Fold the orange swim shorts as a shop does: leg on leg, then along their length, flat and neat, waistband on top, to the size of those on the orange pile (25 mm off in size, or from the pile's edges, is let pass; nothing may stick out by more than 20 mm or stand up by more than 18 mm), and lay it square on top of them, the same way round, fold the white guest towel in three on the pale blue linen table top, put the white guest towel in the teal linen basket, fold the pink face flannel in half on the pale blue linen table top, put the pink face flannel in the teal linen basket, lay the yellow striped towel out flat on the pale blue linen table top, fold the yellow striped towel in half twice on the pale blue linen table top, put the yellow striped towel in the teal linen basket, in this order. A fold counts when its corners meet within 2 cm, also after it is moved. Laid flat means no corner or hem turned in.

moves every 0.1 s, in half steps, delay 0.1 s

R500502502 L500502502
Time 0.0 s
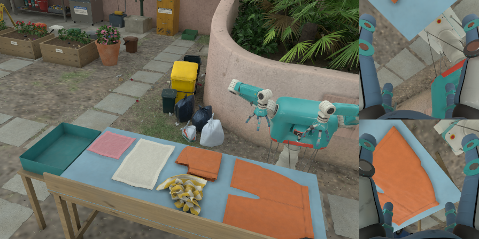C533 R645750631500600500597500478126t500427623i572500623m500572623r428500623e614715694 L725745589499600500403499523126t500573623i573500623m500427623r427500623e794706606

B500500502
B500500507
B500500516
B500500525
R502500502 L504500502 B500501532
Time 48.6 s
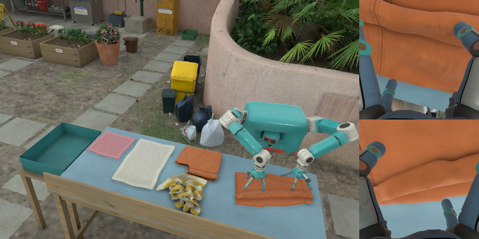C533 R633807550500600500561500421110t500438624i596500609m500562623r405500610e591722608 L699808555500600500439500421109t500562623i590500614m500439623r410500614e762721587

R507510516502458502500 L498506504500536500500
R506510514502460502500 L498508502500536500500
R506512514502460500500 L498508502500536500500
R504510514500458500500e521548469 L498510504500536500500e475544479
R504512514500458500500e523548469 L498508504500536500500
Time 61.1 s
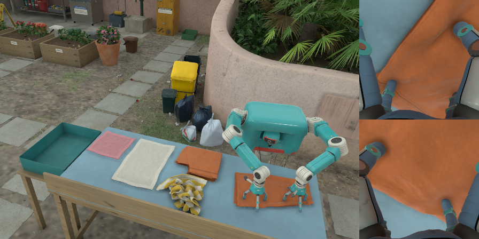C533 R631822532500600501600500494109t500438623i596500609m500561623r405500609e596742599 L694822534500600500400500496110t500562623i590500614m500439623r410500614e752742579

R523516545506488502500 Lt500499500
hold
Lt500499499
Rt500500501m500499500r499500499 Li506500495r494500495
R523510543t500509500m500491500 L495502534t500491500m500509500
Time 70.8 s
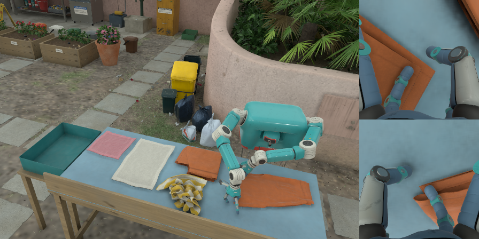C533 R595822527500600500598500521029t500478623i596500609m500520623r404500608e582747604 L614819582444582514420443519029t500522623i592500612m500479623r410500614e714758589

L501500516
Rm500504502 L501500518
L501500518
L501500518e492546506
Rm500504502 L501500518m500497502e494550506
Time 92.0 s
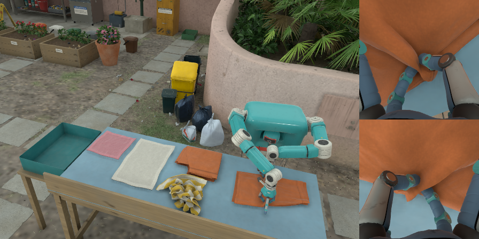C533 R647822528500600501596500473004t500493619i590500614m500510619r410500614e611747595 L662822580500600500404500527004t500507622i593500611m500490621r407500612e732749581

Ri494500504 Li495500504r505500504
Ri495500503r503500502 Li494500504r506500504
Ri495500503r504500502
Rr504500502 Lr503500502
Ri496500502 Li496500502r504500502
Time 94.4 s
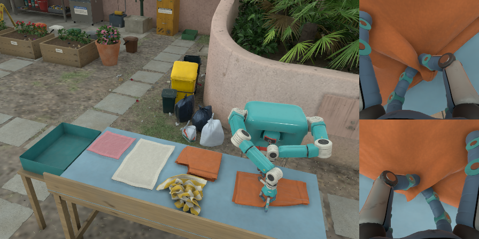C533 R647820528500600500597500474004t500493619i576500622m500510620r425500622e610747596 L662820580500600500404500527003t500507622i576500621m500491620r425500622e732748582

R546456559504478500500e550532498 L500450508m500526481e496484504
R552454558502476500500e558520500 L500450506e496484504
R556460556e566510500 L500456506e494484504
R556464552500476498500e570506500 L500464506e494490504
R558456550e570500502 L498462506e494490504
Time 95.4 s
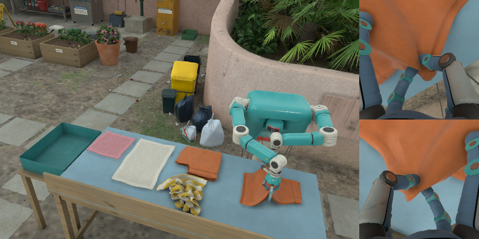C533 R647797528500600501596500474004t500493619i576500622m500510620r425500622e609741598 L662797580500600499404500527003t500507622i576500621m500491620r425500622e733727584

R571446544492474496500e576482502 L500470506e492494502
R571450544490474494500e576484500 L500474506e492500502
R569450540t500515490e578480504 L500480506e492504502
R571456538488472494500e578488502 L498490508502500500500e490512502
R573462538
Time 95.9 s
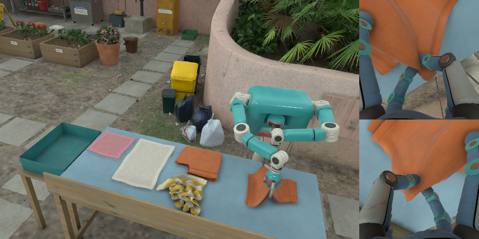C533 R647790528500600501596501473004t500493619i576500622m500510620r425500622e612738599 L662790581500600499404500527003t500507622i576500621m500491620r425500622e733720584

L500502506
hold
hold
hold
hold
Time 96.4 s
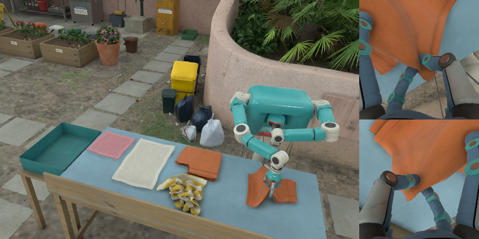C533 R647790528499600501596501474004t500493619i576500622m500510620r425500622e612740599 L662790581500600500404500527003t500507622i576500621m500491620r425500622e733719584

hold
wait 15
R573454540 L500490508
R571446542 L500482510
R567440542488474494500 L500474512
R565436542 L500468512
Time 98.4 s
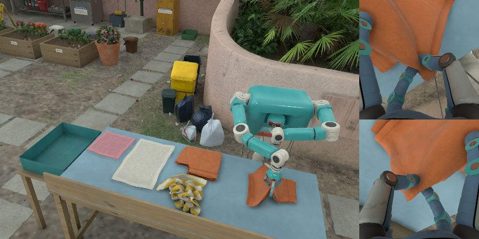C533 R647788529500600501596501474004t500493619i576500622m500510620r425500622e611739599 L662788581500600500404500527003t500507622i576500621m500491620r425500622e733718584

R563432544 L500462514
R561428546488476496500 L503458516
R559426546 L503454516
R557424544 L503450516
R555422544 L503448516
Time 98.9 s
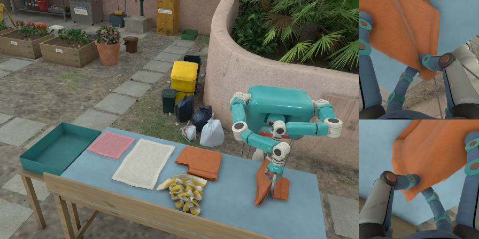C533 R647777531500600501596501473004t500493619i576500622m500510620r425500622e609735599 L663777583500600500404500527003t500507622i576500621m500491620r425500622e734712585

R553422546488478498500 L501446518
R549426546 L501448518
R547432543490478498500 L503452516
R545438541 L502456514
R545444541492480500500 L500460514
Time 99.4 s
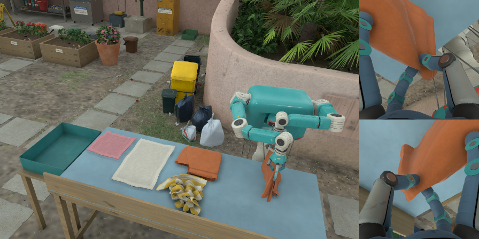C533 R648763534500600500596500474004t500493619i576500622m500510620r425500622e608729598 L663763586500600500404500527003t500507622i576500621m500491620r425500622e736704586

R543448539 L500468514
R543454539490482500500 L502472510
R535460539488488498500 L508478506500506500500
R527466539490496498500 L514482504500516500500
R519470539492504498500 L520484501500524500500
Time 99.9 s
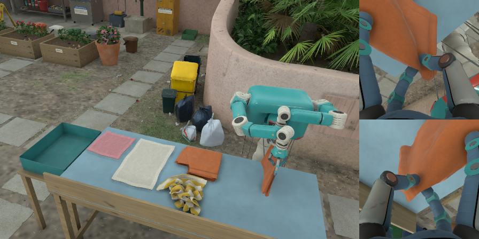C533 R648755536500600500595500469004t500493619i576500622m500510620r425500622e608725598 L665755587500600500405500530003t500507622i576500621m500491620r425500622e737700587

R515472542492510500500e522480497 L526486497500528500500
R513476544492514500500e510472500 L530488493500530500500
R513476546492514500500e512474498 L530488493502532500500
R513478546492514500500e512478498 L530488491502532500500
R515484546494514500500e514480498 L532488489500530500500e510522490
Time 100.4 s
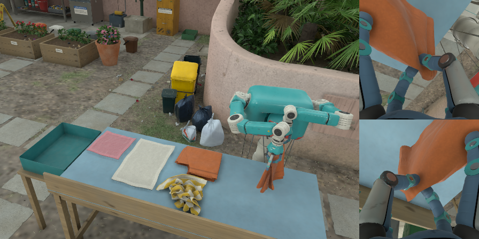C533 R642752539500600500583500445003t500493620i576500622m500509620r425500622e601722600 L673752584500600500417500555003t500507622i576500621m500491620r425500622e744699586

R513486546496516500500e514478498 L530488485500530500500e508520492
R514486548496516500500e516480497 L530488485500532500500e518530489
R514486548496516500500e516482497 L529488483500532500500e520530489
R516490548498518500500e518484495 L529490483500530500500e518526491
R516492548500520502500e522482495 L527490483502530500500
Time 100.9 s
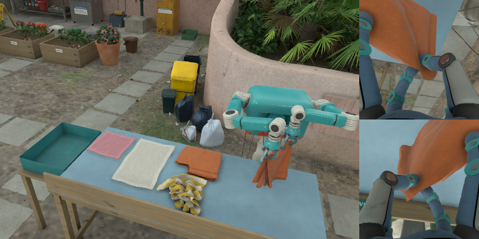C533 R639749544501600500564499423003t500493620i576500622m500509620r425500622e593717602 L682749578501600500436501577003t500507622i576500621m500491620r425500622e753700585

R518492547498520502500e522482495 L525492481502532500500
R518494547498520502500e520488495 L525492479500532500500
R518494547498520500500t500516489e522496491 L525490477500530502500
R518496547500520500500m500477483e520496493 L525492477500530502500
R519498545500522500500e524492491 L523494477500532500500
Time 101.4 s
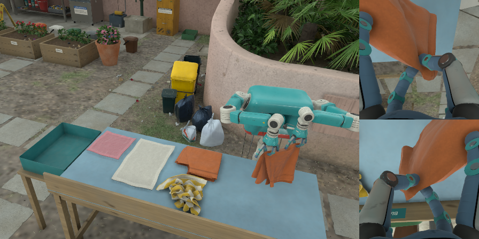C533 R639747551501600500539499408003t500493620i576500622m500509620r425500622e587710606 L689747571500600500461500592002t500507622i576500621m500492620r425500622e760701585

R519498543500524502500e526500489 L521494477500532500500
R519500545500524502500e526508487 L519494479502532500500
R521498543500522500500 L519496479500532500500
R523498539500522500500m500477483 L517496481500530500500
R523500537500520500500 L514498486500528500500
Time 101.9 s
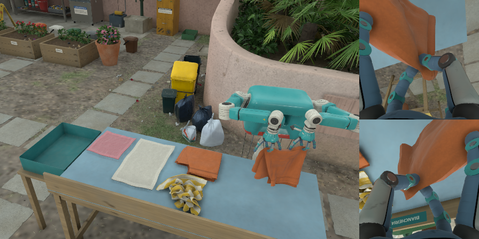C533 R641746557501600500511499401003t500493620i576500622m500509619r425500622e584706608 L696746563500600500489500599002t500507622i576500621m500492620r425500622e766703585

R521500533500518500500 L512500488500524500500
R519500529500514500500 L508500492500522500500
R517500527500512500500 L506500496500520500500
R515502526500510500500 L504500500500518500500
R513500522500508500500 L502500504498516500500
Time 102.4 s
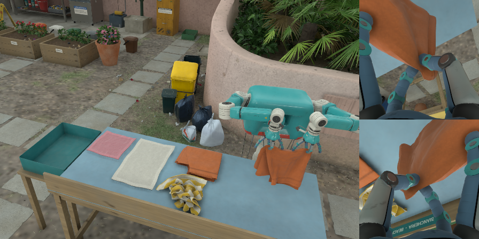C533 R645746562502600499493500400003t500492620i576500622m500508619r425500622e584705608 L699745557500600500508500600002t500507622i576500621m500492620r425500622e768704585

R511500518 L500500508
hold
hold
hold
hold
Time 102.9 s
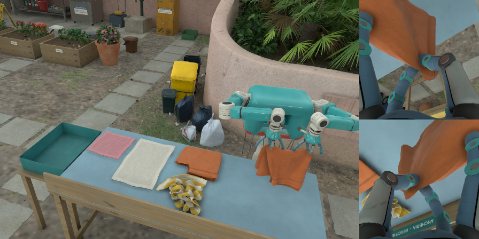C533 R645746563502600499489500401003t500492620i576500622m500508619r425500622e585705608 L700745556500600499511500599002t500507622i576500621m500492620r425500622e768704585

hold
R504502512
hold
hold
hold
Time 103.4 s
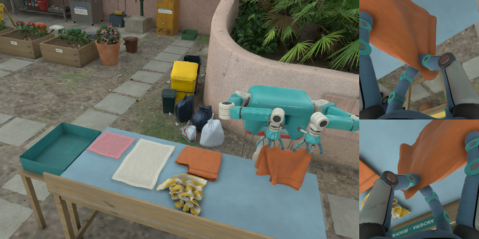C533 R645746563502600500489500401003t500492620i576500622m500508619r425500622e584705608 L699745556500600499511501599002t500507622i576500621m500492620r425500622e768704585

hold
B500500503
B500500509
B500500519
R508500512 B500500531
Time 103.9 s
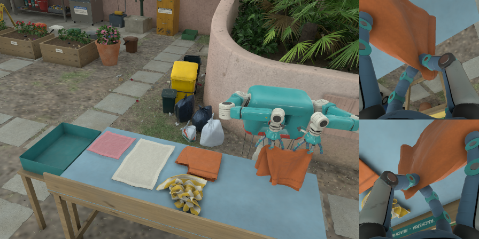C533 R646746563502600499490500401003t500492620i576500622m500508619r425500622e585705608 L700745556500600499511501599002t500507622i576500621m500492620r425500622e768704585

L500502514 B500499541
R508500514 B500499551
L499500516 B500499561
B500499570
B501498578
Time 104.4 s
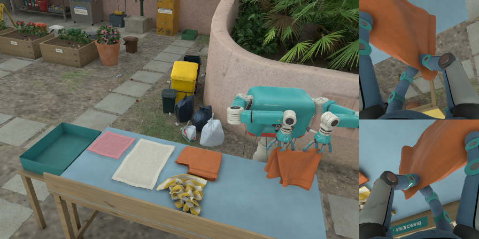C533 R662746558502600500503500400003t500492620i576500622m500508619r425500622e594705596 L717745559500600500498500600002t500507622i576500621m500492620r425500622e780704596

R506500510 B503497589
L508504498502500500500 B504496597
R525506475502502502500 L525510477504496504500 B503495600
R523510471 L527514473502496504500 B499497594
B497499590
